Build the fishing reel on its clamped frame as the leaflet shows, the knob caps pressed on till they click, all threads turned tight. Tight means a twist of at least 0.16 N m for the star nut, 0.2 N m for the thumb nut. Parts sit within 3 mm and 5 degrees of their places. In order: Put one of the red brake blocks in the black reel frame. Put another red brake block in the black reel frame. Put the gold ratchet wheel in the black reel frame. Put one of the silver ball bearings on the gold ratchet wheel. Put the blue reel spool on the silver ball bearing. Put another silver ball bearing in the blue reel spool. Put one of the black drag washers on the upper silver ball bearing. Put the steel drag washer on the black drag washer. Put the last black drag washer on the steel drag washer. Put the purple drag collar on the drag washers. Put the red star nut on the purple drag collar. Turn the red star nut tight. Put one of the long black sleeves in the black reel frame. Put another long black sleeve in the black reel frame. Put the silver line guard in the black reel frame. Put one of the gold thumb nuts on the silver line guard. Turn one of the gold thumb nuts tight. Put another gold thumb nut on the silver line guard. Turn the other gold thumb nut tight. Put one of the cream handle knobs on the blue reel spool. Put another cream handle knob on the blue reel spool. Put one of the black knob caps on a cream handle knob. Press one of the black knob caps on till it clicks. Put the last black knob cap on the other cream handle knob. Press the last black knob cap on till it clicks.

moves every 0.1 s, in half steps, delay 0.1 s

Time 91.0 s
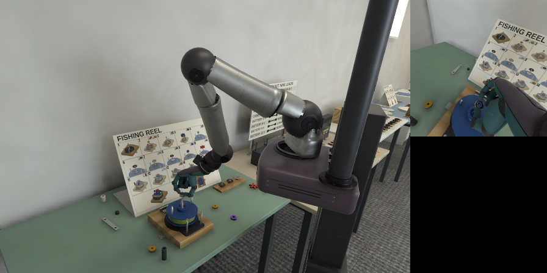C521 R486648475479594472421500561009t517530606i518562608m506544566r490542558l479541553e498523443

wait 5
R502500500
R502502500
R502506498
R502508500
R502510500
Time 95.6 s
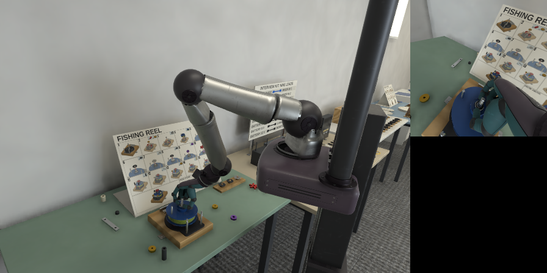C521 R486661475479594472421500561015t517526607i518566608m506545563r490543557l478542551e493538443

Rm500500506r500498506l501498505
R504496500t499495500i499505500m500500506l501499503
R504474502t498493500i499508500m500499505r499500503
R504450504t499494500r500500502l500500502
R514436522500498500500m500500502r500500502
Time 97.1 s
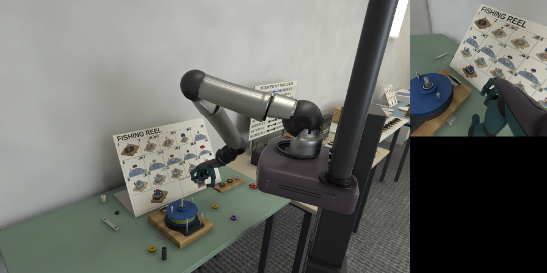C521 R508657511484595472413500549029t516517607i516578608m506544574r490540566l479539560e497546481

R563528605502488498500e535562590
R563528605502488498500e539562584
R563530603502490498500
R561532599504490500500
R557532593504490500500
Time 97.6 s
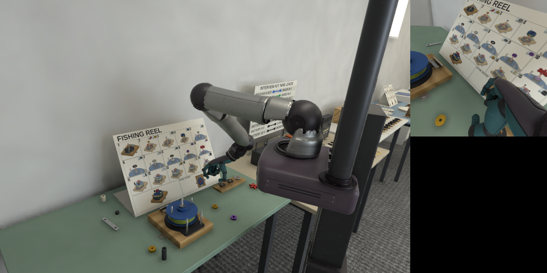C521 R521663532488595471409501541029t516517607i516578608m506544574r490540566l479539560e504557496

R549534581502490500500
R539534564502492500500
R528536542e532540530
R516532524502498500500e520534516
R508522510502498500500
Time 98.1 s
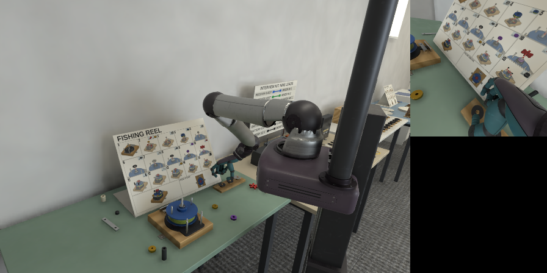C521 R531672549489595471406500535029t516517607i516578608m506544574r490540566l479539560e516569511

R502510502
hold
hold
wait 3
R500498496
hold
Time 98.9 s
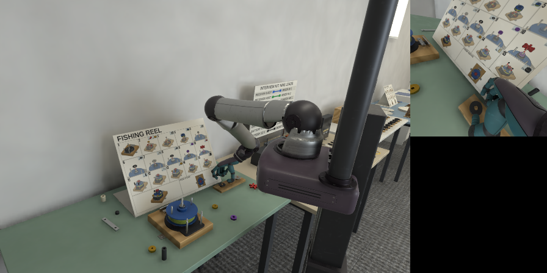C521 R532674550490595472406500534029t516517607i516578608m506544574r490540566l479539560e516570511

hold
hold
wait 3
R502502500
R502508502
R502518502
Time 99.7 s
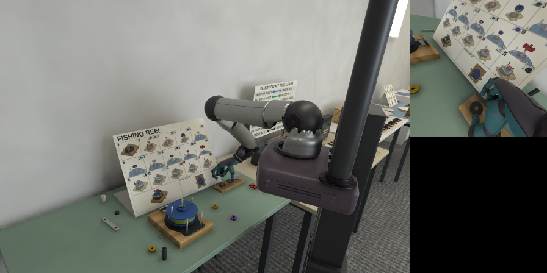C521 R531674550490595472406500534029t516517607i516578608m506544574r490540566l479539560e516570511

R502524500
R502528498
R502526498
R500516498
hold
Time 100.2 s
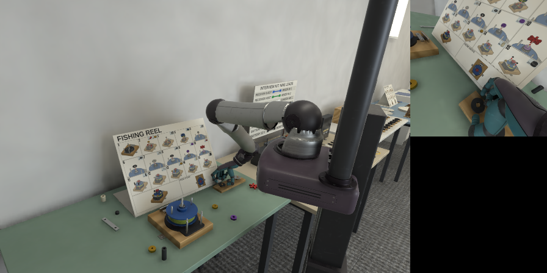C521 R532680550490595472406500534029t516517607i516578608m506544574r490540566l479539560e518574512

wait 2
Rt501505500i501495500
hold
Rt501505500i501495500
Ri500495500
Ri500495500
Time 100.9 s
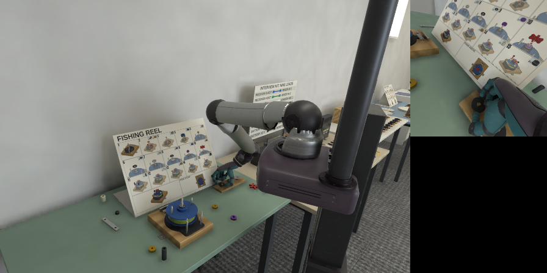C521 R532680550490595472406500534021t517522607i517572608m506544574r490540566l479539560e518574512

Ri500495500
Rt500503500i501495500
Rt500501499i501498499
Rt500504498i501497498m500500498r500501498l500501498
Rt500506497i500495497m500500497r500500497l501500497
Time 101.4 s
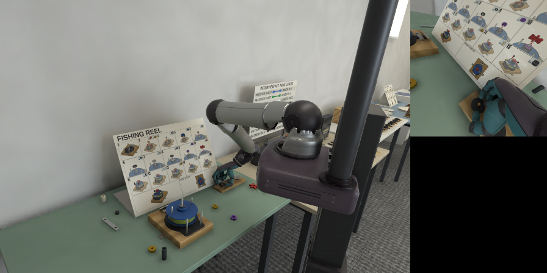C521 R531680550490595472406500534018t517522607i518568608m506544574r490540566l479539560e518574512

Rm500500497r500500497l501500497
Ri501493497m500500497r500500497l501500497
Rt500503499i501494498m500500497r500500497
R500498498t500500499i501497499m500500497r500500497l500500498
R500484498m500500497r500500497l500501498
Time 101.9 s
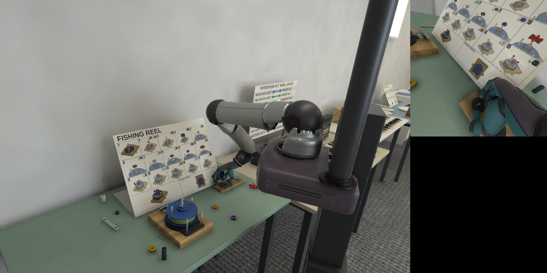C521 R532680550490595472406500534018t517524606i517569608m506544569r490540561l479539555e518574512

R498468492500502500500r500501498
R488452476500506500500t500501500
R475446454500510500500e454448459
R461444428500514500500e443440441
R451448411500514500500r499501500
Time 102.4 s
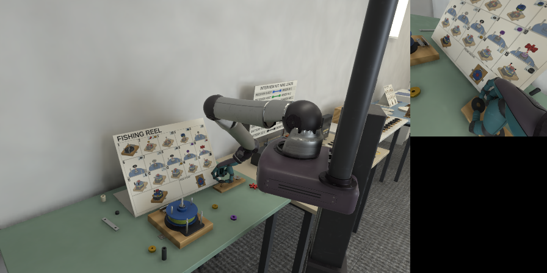C521 R529672546489596473408500538018t517523606i518569608m506544566r491541559l479540553e511565506

R447452401500516500500t500502499i500496498
R445456397500516500500i500495498m500501499r499501499l500501499e445432413
R443458395500516500500t500503499m500501498r500501498e451436407
R443460395498516500500t500504499i501494498m500501498l500501498e455432402
R443462395498516500500t500504498m500500498r500501498e465430402
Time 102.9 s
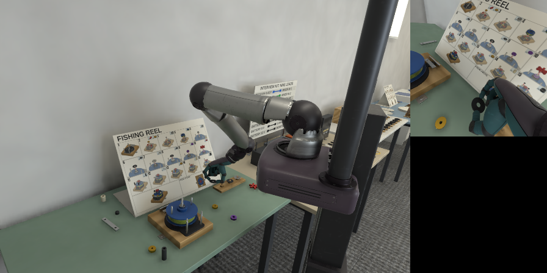C521 R516662524485596475413500550018t517523607i517568608m506545565r490542558l478541552e499550487

R443462395498516500500e473428398
R443462395500516500500m500500499e481426392
R443460395500516500500i501493497r500501499e491426388
R443462395500518500500e499422382
R445462397498518500500e509424382
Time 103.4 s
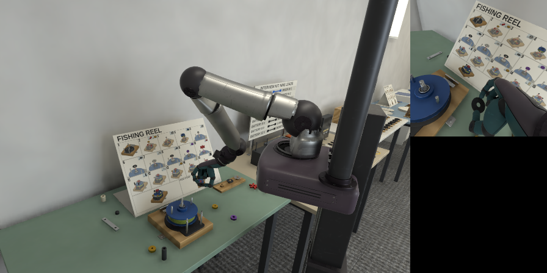C521 R502653501482596477420500560018t517524607i517569608m506545563r490543556l478542551e495534463

R445466399500516500500
R447470405500514500500
R453480413500512500500t500503499i501494498
R463490428500512500500i501495498m500500499
R475504450t500500499i500497498m500500501r500500501
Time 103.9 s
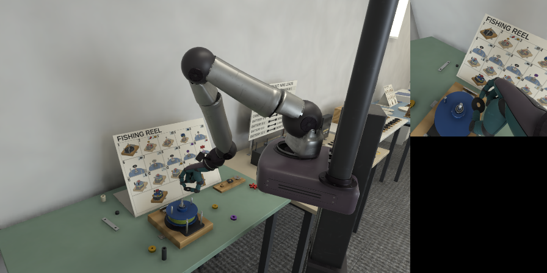C521 R490647480480596479428500569018t517524607i517569608m506545563r490543556l478542551e500520440

R484516470500506500500m500500502r500499502l500499501
R494516488m500499503l500499502
R498510496i500497499r500499502
hold
hold
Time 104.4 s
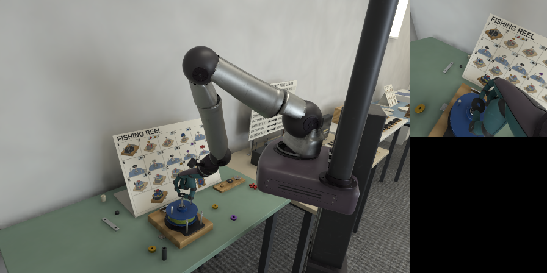C521 R487649475479596480431500572018t517523606i517568607m506544566r490542558l478541553e500522435

hold
hold
R504498502
R504498504
hold
R504500502
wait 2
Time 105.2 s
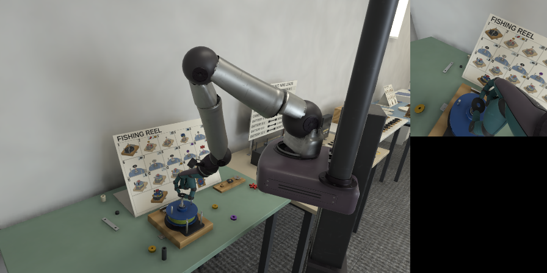C521 R487649475479596480430500572018t517523606i517568607m506544566r490542559l478541553e500522436

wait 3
R502500502
R502502502
R502506502e496510494
R502508502
R502512502
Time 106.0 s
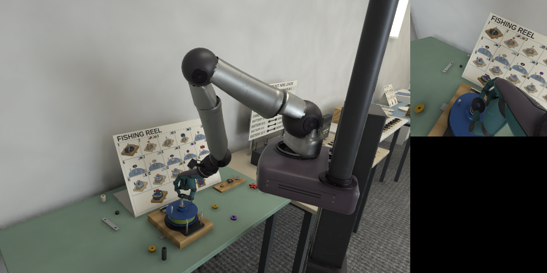C521 R487650475479596480430500572018t517523606i517568607m506544566r490542559l478541553e499523435

R502512502
R504512502
R504512500
R504514500
R502514500
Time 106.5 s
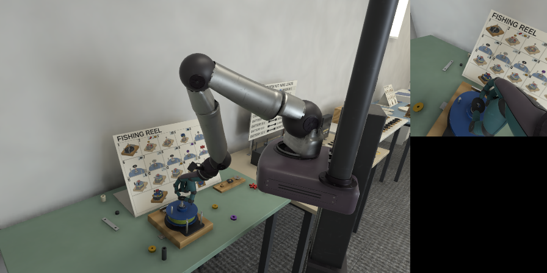C521 R487653475479596480430500572018t517523606i517568607m506544566r490542559l478541553e498526435

R502512502
R502512502
R502512502
R502512500
R502512500
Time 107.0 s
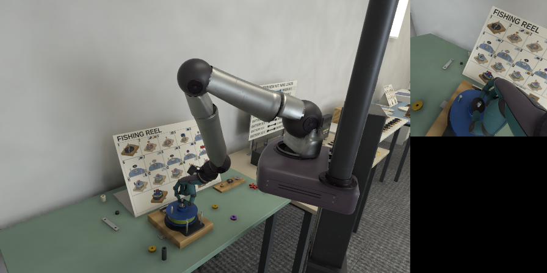C521 R487656475479596480430500572018t517523606i517568607m506544566r490542559l478541553e497530436

R504514500
R504514500
R504514500
R504512500
R502510500
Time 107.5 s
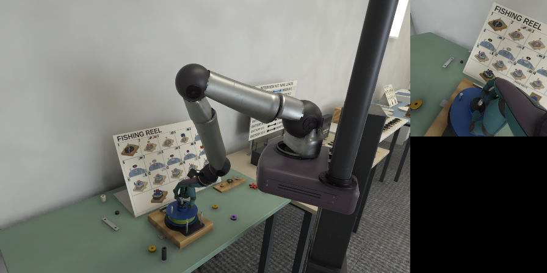C521 R487659475479596480430500572018t517523606i517568608m506544566r490542559l478541553e495533436

Rt500502500m500500501l501500501
Ri500496499l501500500
Rt500501500i500497499m500501500
hold
Rm500500499
Ri500499500
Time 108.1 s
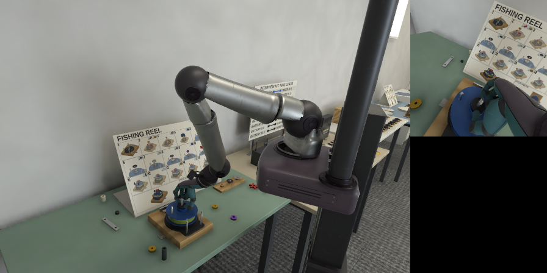C521 R487660475479596480430500572018t517523607i517569608m506545566r490542559l479541553e495534436

Rt500499500i500501500m500499501
Rt500497500i500503500m500500501
Rt499495501i499505500
Rt499495500i499507500m500500503r500500502l500500502
Rm500499505l500500503
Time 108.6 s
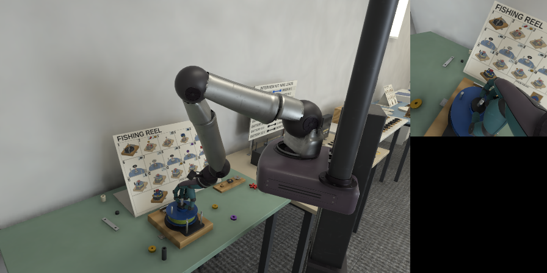C521 R487660475479596480430500572026t516519607i516574608m506544567r490542559l479541554e495534436

Rm500500505l500500503
R504498502t500499500i500501500m500500504r500500502
R504480502t500499500i500501500l500500502e506482492
R504456502m500500502r500500502
R514440518r500500502
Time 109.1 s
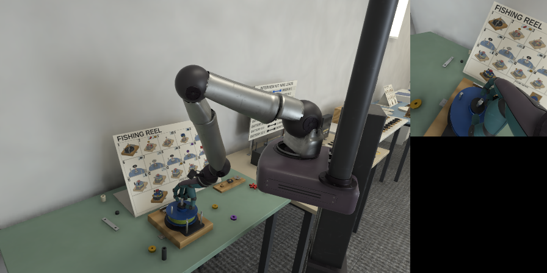C521 R487657475479596480430500572029t516517607i516577608m506544574r490542563l478541557e496531435

R534442544l500499501
R551460575r500500502
R565484595r500499501e487512592
R571504603r500499501l501499501e483542604
R575516605r500499501e483556610
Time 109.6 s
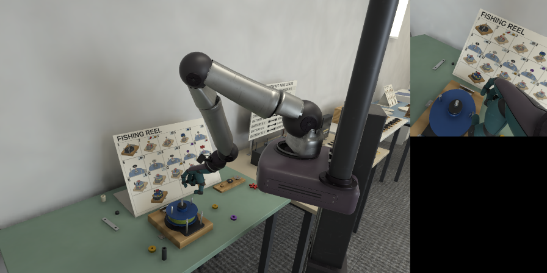C521 R496650488479596480430500572029t516516607i516577608m506544574r490541565l478540559e497526446

R575520605e491560616
R575520607e499562616
R575522607e509562616
R575522605e517560612
R575522605e525558608
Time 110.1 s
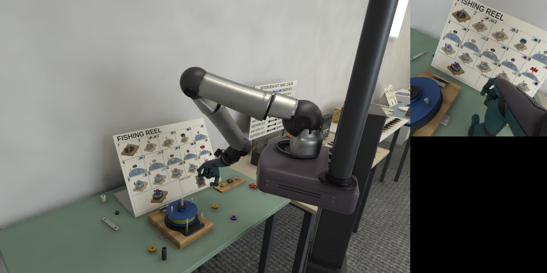C521 R513655514479596479430500572029t516516607i516577608m506544574r490540566l479539559e496542476

R575522605e533556604
R575522605e539556598
R575522605e545552594
R573520605e551546591
R573520605e557546587
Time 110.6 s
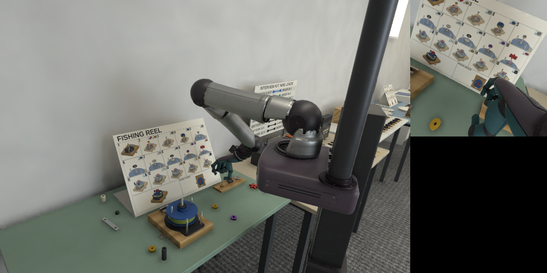C521 R530660537479596479430500572029t516516607i516577608m506544574r490540566l479539559e505554498

R573522605e561546583
R573524603
R571524601
R569526597e571546565
R561528585e565546553
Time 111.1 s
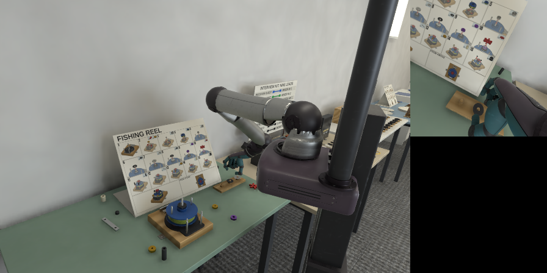C521 R545666560479595479430501572029t516516607i516577608m506544574r490540566l479539559e521564516

R551530571
R537534550
R524534530
R510526514
R504514504
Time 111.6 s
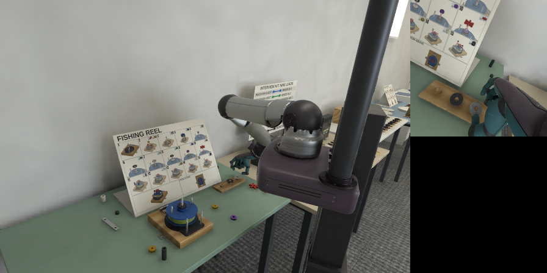C521 R553673571479595479430501572029t516516607i516577608m506544574r490540566l479539559e531571522

hold
hold
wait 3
R500496496
R498496494
hold
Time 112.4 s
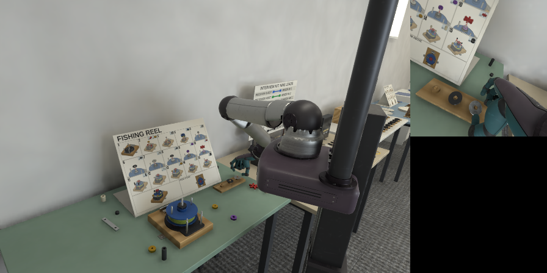C521 R553674571479596479430500572029t516516607i516577608m506544574r490540566l479539559e531572522

hold
hold
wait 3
R502514498
R502528500
R502534500
